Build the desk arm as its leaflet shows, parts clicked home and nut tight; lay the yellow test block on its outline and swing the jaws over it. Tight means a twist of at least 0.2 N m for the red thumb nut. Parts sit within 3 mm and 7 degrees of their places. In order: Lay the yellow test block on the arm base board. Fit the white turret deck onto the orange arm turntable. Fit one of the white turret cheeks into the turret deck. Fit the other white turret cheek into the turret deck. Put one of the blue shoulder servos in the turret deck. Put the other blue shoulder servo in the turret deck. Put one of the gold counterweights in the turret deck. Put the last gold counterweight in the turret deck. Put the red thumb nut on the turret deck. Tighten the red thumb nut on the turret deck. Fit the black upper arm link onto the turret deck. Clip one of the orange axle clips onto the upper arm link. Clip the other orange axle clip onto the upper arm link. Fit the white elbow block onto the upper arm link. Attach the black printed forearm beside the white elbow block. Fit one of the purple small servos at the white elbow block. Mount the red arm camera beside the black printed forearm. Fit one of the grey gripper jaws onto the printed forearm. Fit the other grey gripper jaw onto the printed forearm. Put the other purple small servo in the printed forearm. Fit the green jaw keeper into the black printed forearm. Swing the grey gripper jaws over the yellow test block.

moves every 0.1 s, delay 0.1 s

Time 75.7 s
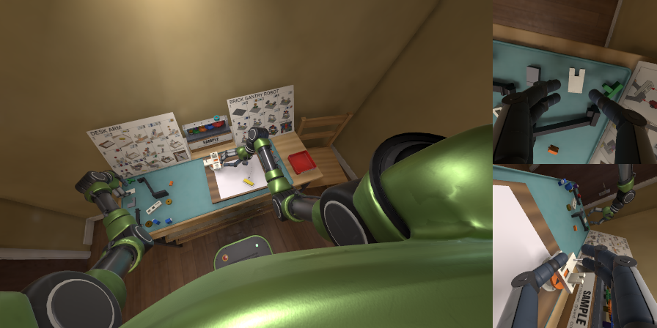C560 R472687360408534480462411524020t500481646i512518647m488518647e540651294 L339708332500600498458502591041t500530646i512471647m488471647e410643259

R522505477447542512500
R523504477445540513500
R524504476443536514500
R525504475442533515500
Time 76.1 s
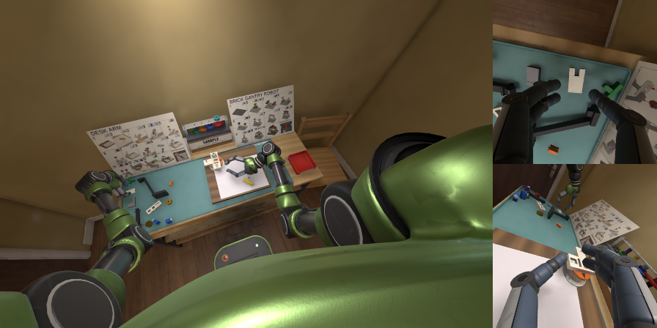C560 R480688353403518514502444583022t500480646i512519647m488519647e547655276 L339708332500600498458502591041t500530646i512471647m488471647e410643259

R526504475443528516500
R526504474446523517500
R523504475452517517500
R518505478460512515500
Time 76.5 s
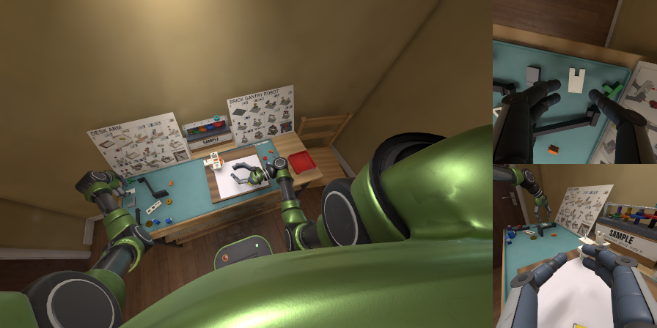C560 R487689347406515531532501595022t500480646i512519647m488519647e549656263 L339708332500600498458502591041t500530646i512471647m488471647e410643259

R503505487473508511500
R490505496485504507500
R487503501
R491502502
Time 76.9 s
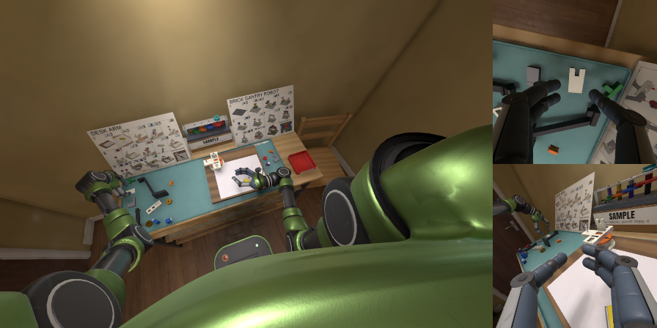C560 R487691344407514534537527589022t500480646i512519647m488519647e549656261 L339708333500600498458502591041t500530646i512471647m488471647e410643260

hold
R499500500500500500500
hold
R501499499
R501499499 L501500500t500497500i500504500m500503500
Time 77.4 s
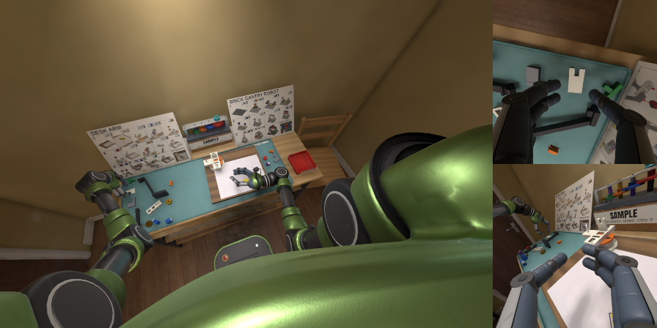C560 R486691344407514534537527589022t500480646i512519647m488519647e549656261 L339708332500600498458502591041t500530646i512471647m488471647e410643259

L500504500t500497499i500502500m500502500
L500509500501501500500i500503500m500503500
L500514500t500497500
L500518500t500501500i500500501m500501500
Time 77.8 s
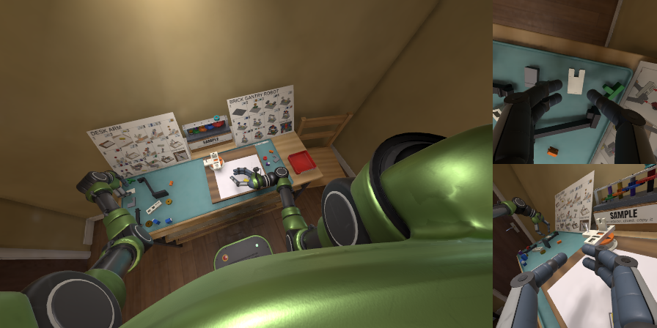C560 R486691344407514534537527589022t500480646i512519647m488519647e549656261 L339711333500600499458501591035t500526645i512474646m488474647e409643260

L501518500t500500501i500501500
L501516499t500501500
L501510499
hold
